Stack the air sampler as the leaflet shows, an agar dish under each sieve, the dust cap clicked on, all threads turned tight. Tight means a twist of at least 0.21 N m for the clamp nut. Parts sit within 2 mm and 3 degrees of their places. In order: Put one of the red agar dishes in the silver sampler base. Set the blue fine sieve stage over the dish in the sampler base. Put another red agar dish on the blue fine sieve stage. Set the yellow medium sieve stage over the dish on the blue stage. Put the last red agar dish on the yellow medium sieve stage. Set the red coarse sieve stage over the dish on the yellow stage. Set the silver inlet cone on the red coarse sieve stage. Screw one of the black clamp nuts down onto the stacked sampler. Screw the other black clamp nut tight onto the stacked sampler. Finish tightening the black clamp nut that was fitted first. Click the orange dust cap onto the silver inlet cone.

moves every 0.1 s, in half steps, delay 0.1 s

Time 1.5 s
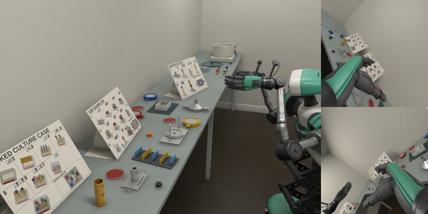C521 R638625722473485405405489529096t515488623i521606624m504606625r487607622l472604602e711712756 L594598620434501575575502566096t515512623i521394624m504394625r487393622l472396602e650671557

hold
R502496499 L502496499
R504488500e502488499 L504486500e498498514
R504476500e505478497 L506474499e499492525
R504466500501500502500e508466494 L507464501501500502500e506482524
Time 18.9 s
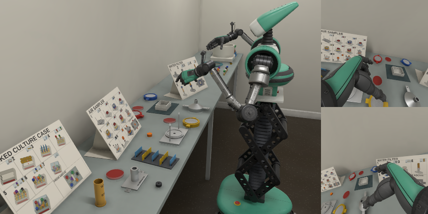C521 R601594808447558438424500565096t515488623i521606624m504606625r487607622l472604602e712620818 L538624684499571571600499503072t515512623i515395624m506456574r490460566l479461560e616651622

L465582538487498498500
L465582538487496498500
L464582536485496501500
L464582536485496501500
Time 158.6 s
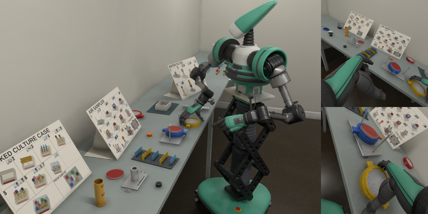C521 R553697694499600500406499467096t515471613i521622613m504623615r487623611l471619590e569641789 L579655599466557575591500541068t515509624i515397624m506456574r490460566l479461560e680653623

R500510500
hold
Rt500501501m500499501
Rt500504503i500498501m500497501
Rt500507504i500497502
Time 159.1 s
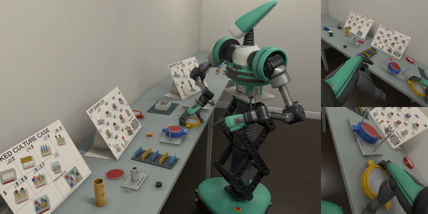C521 R553698694498600499406497467096t515471613i521622614m504624614r487623611l471619590e569641789 L579655599466557575591500541068t515509624i515397624m506456574r490460566l479461560e680653623

Ri500497502m500497502
hold
Rt501507503i500498501
Rt501505503
R501496502t500503502i500499500
R500486500i500499501m500496503r500495504l501495505
R500484500t500510504i500495502m500495502r500493506l501494506
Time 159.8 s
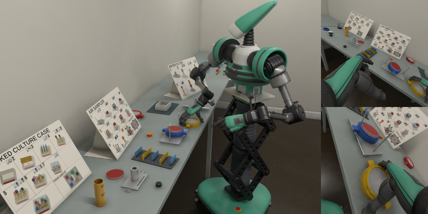C521 R553697694498600499406498467096t515474615i521619615m504623615r487623611l471619590e569641789 L579655599466557575591500541068t515509624i515397624m506456574r490460566l479461560e680653623

R500488500t501519507i500490504m500493502r500494505
Rt501525507i500487505m500492502r500496503l500497503
Rt501519505
Rt501515503i499490504m500495502r500498501l500498501
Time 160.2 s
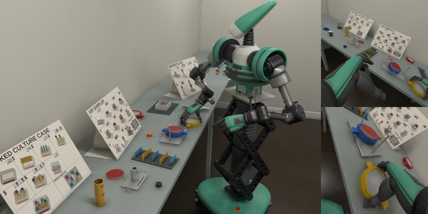C521 R553695694499600499406498467096t515490621i521613618m504615618r488616617l472613596e569641789 L579655599466557575591500541068t515509624i515397624m506456574r490460566l479461560e680653623

Ri499488504m500494502r500498501l500498501
Rt500513502i499487505m500493503r500497501l500498501
Rt499516502i499486505m501492503r500496502l500497502
Rt498518502m501493503l500497502
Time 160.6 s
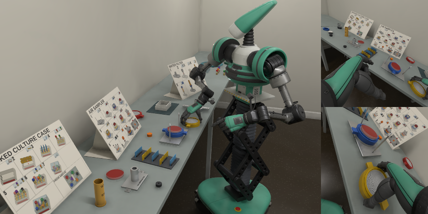C521 R553695694498600499406498467096t516492622i521611619m503613619r488613618l472610598e569641789 L579655599466557575591500541068t515509624i515397624m506456574r490460566l479461560e680653623

R500498500t499520502i500486505m501493503r500497502l500497502
Rm501492503l500498502
R498496501t500522502r500498501
R500494500i499486504m500492502r500497501l500498502
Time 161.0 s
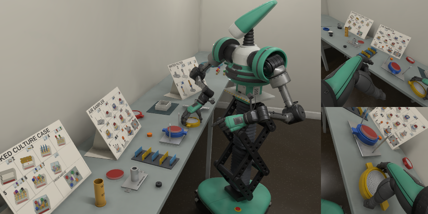C521 R553695694498600499406498467096t515491622i522610621m504612621r488610620l472607600e569641789 L579655599466557575591500541068t515509624i515397624m506456574r490460566l479461560e680653623

R500494500t500524503r500495501
R499490498
R499488498
R500490500t500526503r500499501
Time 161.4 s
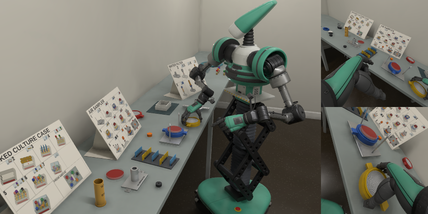C521 R553694694499600499406498467096t515490622i522609621m504611622r487608620l472604602e568641789 L579655599466557575591500541068t515509624i515397624m506456574r490460566l479461560e680653623

R500492500
Ri498486504r501497501
Rr501495501
hold
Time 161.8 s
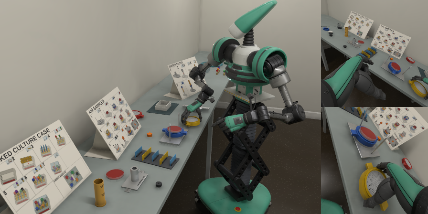C521 R553692694499600499406498467096t515491623i521610621m504611622r487609621l472604602e568640789 L579655599466557575591500541068t515509624i515397624m506456574r490460566l479461560e680653623

hold
hold
hold
hold
R501508502
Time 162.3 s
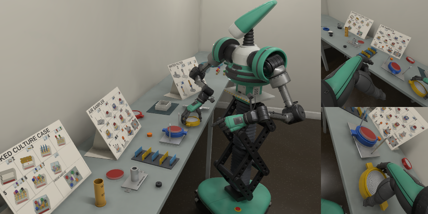C521 R553692694499600499406498467096t516492623i521610621m503612622r487609620l472604602e568641789 L579655599466557575591500541068t515509624i515397624m506456574r490460566l479461560e680653623

R501516502t498518502i499489503m501493501r501496501l500499500
R502512499t499506501i500496501m500498500r500499501l500499500
R502502499t500499500i500501500m500501500r500501500l500501499
Rt500498500i500501500m500501500r500501499l499504498
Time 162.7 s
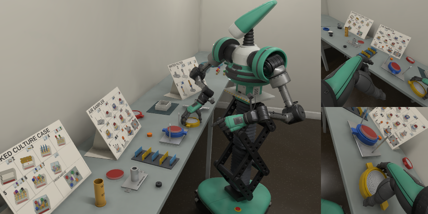C521 R553694694498600499406498467096t516491623i521612620m503613621r487611620l473601604e569641789 L579655599466557575591500541068t515509624i515397624m506456574r490460566l479461560e680653623

Rt500498500i500501499m500501499r500501499l500504498
Rt500499500i500501499m500502498r500502498l500504498
Rt500496499i500505496m500505496r500505497l500505497
Rt500488494i500511491m500511492r501511493l500510493
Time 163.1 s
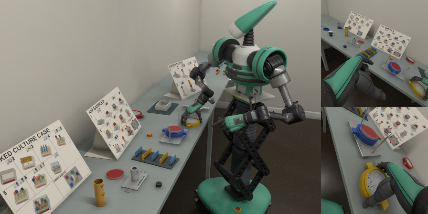C521 R553695694499600499406498467096t516487623i522615618m503616619r487613618l472605601e569641789 L579655599466557575591500541068t515509624i515397624m506456574r490460566l479461560e680653623

Rt504483490i500514489m501512491r501510493l499513489
Rt499487492i500509494r500508494
Rt497494496i500502499m501502499r500502498l499506494
Rt497499499i500498502m500498502
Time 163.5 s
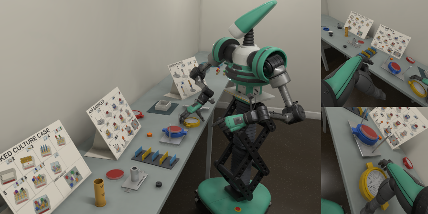C521 R553695694499600499406498467096t517471614i522628609m504628611r487624611l472615594e569641789 L579655599466557575591500541068t515509624i515397624m506456574r490460566l479461560e680653623

Ri500496503m500496503
Ri500496503m500496503
hold
hold
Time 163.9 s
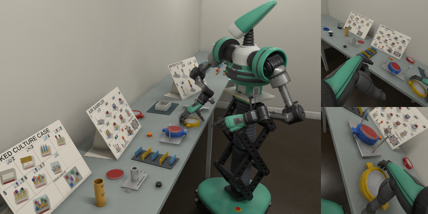C521 R553695694499600499406498467096t515471614i521623613m504623614r487623611l472616593e569641789 L579655599466557575591500541068t515509624i515397624m506456574r490460566l479461560e680653623

R500498500
R500486500
R499472498
R499466498
R500468500
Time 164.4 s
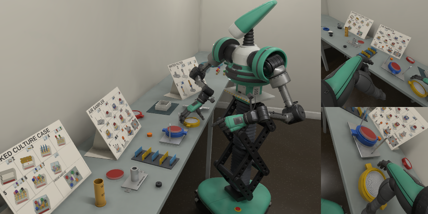C521 R553691694499600499406498467096t515471614i521622613m504623615r487623611l472616593e568640789 L579655599466557575591500541068t515509624i515397624m506456574r490460566l479461560e680653623

R500472500
R500480500
hold
R500496500
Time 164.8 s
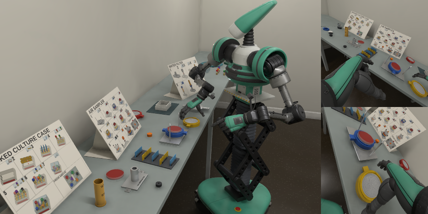C521 R553686694498600499406498467096t515471614i521622613m504623615r487623611l472616593e567640789 L579655599466557575591500541068t515509624i515397624m506456574r490460566l479461560e680653623

hold
hold
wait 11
R502514504e498496501
R503530505
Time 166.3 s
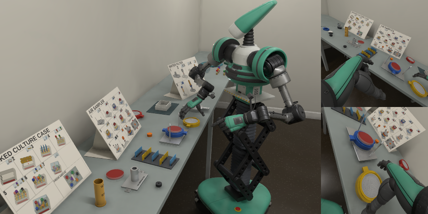C521 R553686694498600499406498467096t515471614i521622613m504623615r487623611l472617592e567640789 L579655599466557575591500541068t515509624i515397624m506456574r490460566l479461560e680653623

R503542505
R503544505500502500500
R502538504
R501526502
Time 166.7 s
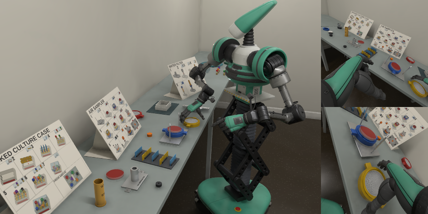C521 R554695695499600500405499468096t515471614i521622613m504623615r487623611l472617592e569641790 L579655599466557575591500541068t515509624i515397624m506456574r490460566l479461560e680653623

R502516499
R501512502
hold
hold
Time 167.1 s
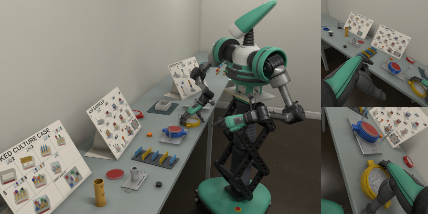C521 R554698695498600499405498468096t515471614i521622613m504623614r487623611l472617592e570641790 L579655599466557575591500541068t515509624i515397624m506456574r490460566l479461560e680653623

hold
hold
R500492500t499501499m500499501
R500482500t500503501i500498501m500497502r500498502l500496503
Rt500504502i500496503m500495504r500496504l500495505
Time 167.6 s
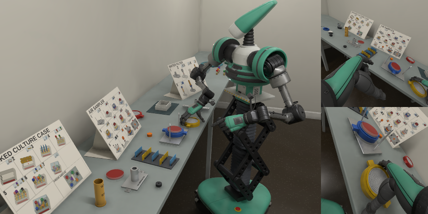C521 R554697695498600499405498468096t515471613i521622613m504623615r487623611l472617592e570641790 L579655599466557575591500541068t515509624i515397624m506456574r490460566l479461560e680653623

R500494500t501502502m500495504r500495504l500495504
Rt500501501i500497503m500495504r500494504l500494505
R500498500t500502501i500496503m500494503r500494504l500496503
Rt500503502i500495503m500499500r500494503l500495503
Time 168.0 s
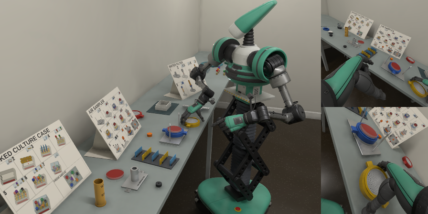C521 R554695695498600499405498468096t515475616i521618617m504616620r488616617l472608600e569641790 L579655599466557575591500541068t515509624i515397624m506456574r490460566l479461560e680653623

Rt500505502i500494503r500494503l500495504
Rt500505503i500497502r500495503
Rt500504503i500501500r500496503l500498501
Rt500503502i500502499r500495502
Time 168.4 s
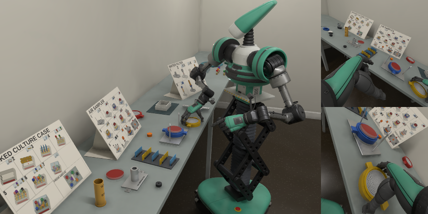C521 R554695695498600499405498468096t515480619i521614619m504617619r488610620l472603603e569641790 L579655599466557575591500541068t515509624i515397624m506456574r490460566l479461560e680653623

Rt500504502r500499500
Rt500506503
hold
Rt500505502
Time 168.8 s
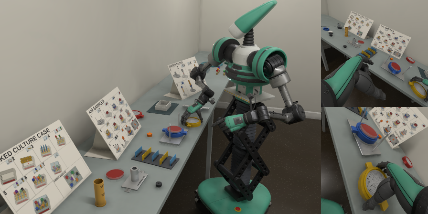C521 R554695695499600500405499468096t515485622i521616618m504617619r487609620l472603603e569641790 L579655599466557575591500541068t515509624i515397624m506456574r490460566l479461560e680653623

Rt500511502i499494502m500496501r500501500l500505497
Rt500523504i499488505m500493502r500499500
Rt501532503i499484505m500491502
Rt500528503r500496501
Ri499485504r501494502
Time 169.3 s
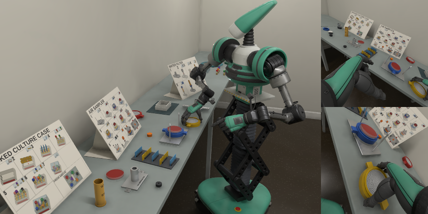C521 R554695695499600499405499468096t515492623i521612620m504613620r487610620l472608600e569641790 L579655599466557575591500541068t515509624i515397624m506456574r490460566l479461560e680653623

R500498500
R500496500
Rr501496501
R500494500
R500492500
R500490500
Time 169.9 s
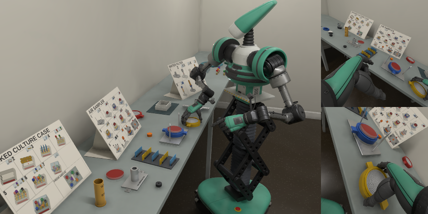C521 R554695695499600500405499468096t516492624i521612620m504614620r487610620l472608600e569641790 L579655599466557575591500541068t515509624i515397624m506456574r490460566l479461560e680653623

R500490500t499526502m500493502r501494502
R500488500
R500490500
Rr501496501
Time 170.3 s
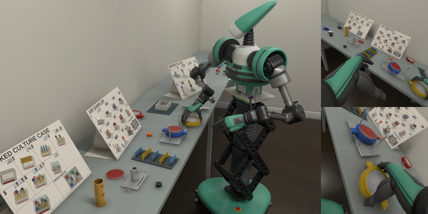C521 R554693695499600499405498468096t515492624i521612620m504613620r487610620l472608600e569641790 L579655599466557575591500541068t515509624i515397624m506456574r490460566l479461560e680653623

hold
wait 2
Rt498526502m501493501r502495501
hold
Ri499486504r502494502
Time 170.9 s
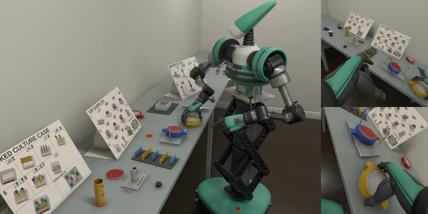C521 R554693695499600499405498468096t515492623i521612620m504613620r487610620l472608600e569640790 L579655599466557575591500541068t515509624i515397624m506456574r490460566l479461560e680653623

Rr501493502
hold
Ri498487504r501494501
hold
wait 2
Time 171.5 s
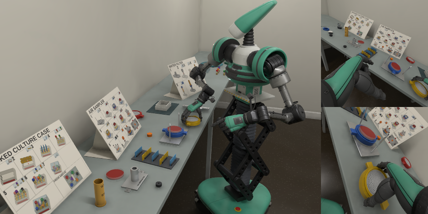C521 R554693695499600499405498468096t515492623i522612620m504613620r487610620l472608600e569640790 L579655599466557575591500541068t515509624i515397624m506456574r490460566l479461560e680653623

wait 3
Rt499526502r501493502
hold
R498496501
R490494503
R479488507
R464484510500498500500
R452478512500494500500e480466517
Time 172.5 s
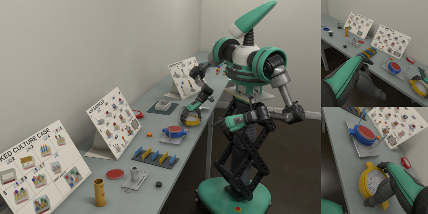C521 R552692696499600500405499468096t515492623i521612620m504613620r487609620l472608600e568639791 L579655599466557575591500541068t515509624i515397624m506456574r490460566l479461560e680653623

R439474514500490500500e476458524
R430472514498486501500e480454526
R427472511498482501500
R427470507500476500500
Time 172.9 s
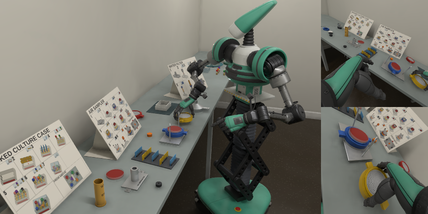C521 R540687698498600500408498461096t515492623i521612620m504613620r487609620l472608600e564631795 L579655599466557575591500541068t515509624i515397624m506456574r490460566l479461560e680653623

R430472500499470498500
R433474497497466499500i498488504r502492502
R440476493498464501500
R447478489498464501500
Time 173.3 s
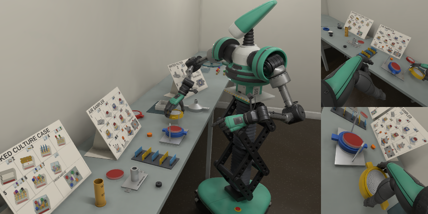C521 R525682699499600499419499442096t515492623i521612620m504613620r487609620l472608600e561623798 L579655599466557575591500541068t515509624i515397624m506456574r490460566l479461560e680653623

R452480487497464499500
R458484484498464501500
R463486481498464501500
R467486479500462500500
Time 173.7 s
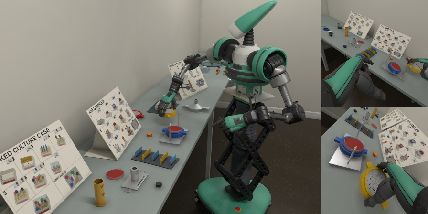C521 R514679696499600499437499422096t515492623i521612620m504613620r487609620l472608600e557620797 L579655599466557575591500541068t515509624i515397624m506456574r490460566l479461560e680653623

R468488478500462500500e475490474
R472490476498464501500
R474490475498464501500
R477490474497462499500
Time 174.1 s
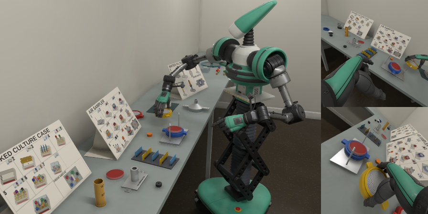C521 R507677691499600499464499407096t515492623i521612620m504613620r487609620l472608600e551619789 L579655599466557575591500541068t515509624i515397624m506456574r490460566l479461560e680653623

R481490472498462501500
R483492468498464501500
R487494466500464500500
R488494464500462500500
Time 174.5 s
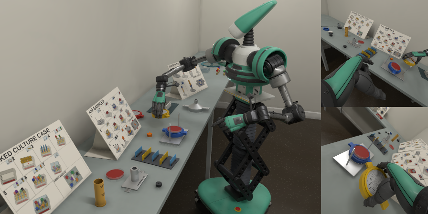C521 R503676686500600498488498401096t515492623i521612620m504613620r487609620l472608600e548620782 L579655599466557575591500541068t515509624i515397624m506456574r490460566l479461560e680653623

R493494461498462501500
R497496456498464501500r502491503
R505498450498464501500
R513498443498466501500
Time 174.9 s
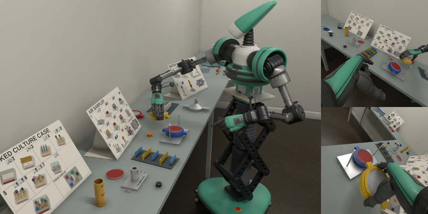C521 R501675677500600498515498401096t515492623i521612620m504613620r487609620l472608600e544622769 L579655599466557575591500541068t515509624i515397624m506456574r490460566l479461560e680653623

R526500437500472500500r501493502e490494433
R537502438500480500500
R548502441501490502500
R553502450
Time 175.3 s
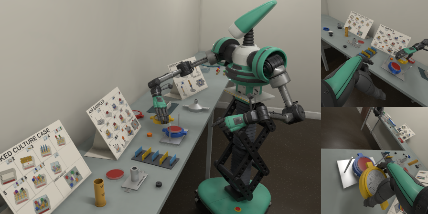C521 R507676663501600499537498407096t515492623i521612620m504613620r487609620l472608600e542622754 L579655599466557575591500541068t515509624i515397624m506456574r490460566l479461560e680653623

R554502461
R552502470
R545502479
R536502483
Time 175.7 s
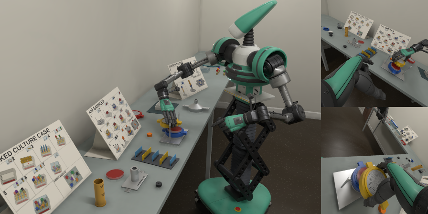C521 R517677655500600499537499407096t515492623i521612620m504613620r487609620l472608600e543623752 L579655599466557575591500541068t515509624i515397624m506456574r490460566l479461560e680653623

R524500490
R515498494499498498500
hold
hold
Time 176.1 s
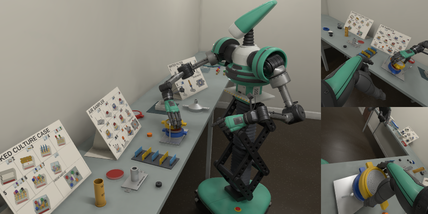C521 R523677653501600498538498407096t515492623i521612620m504613620r487609620l472608600e544625752 L579655599466557575591500541068t515509624i515397624m506456574r490460566l479461560e680653623

R500498500
Ri499489503r502492502
hold
hold
hold
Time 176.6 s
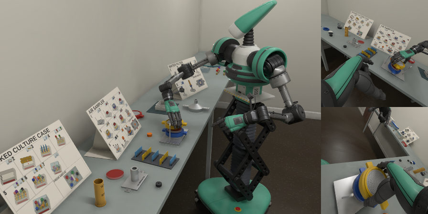C521 R523677653501600498538498407096t515492623i521612620m504613620r487609620l472608600e544625752 L579655599466557575591500541068t515509624i515397624m506456574r490460566l479461560e680653623

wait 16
R501500502499500503500
R504518503499500507500
R505536506499500512500
R505534504498500510500
R501520502
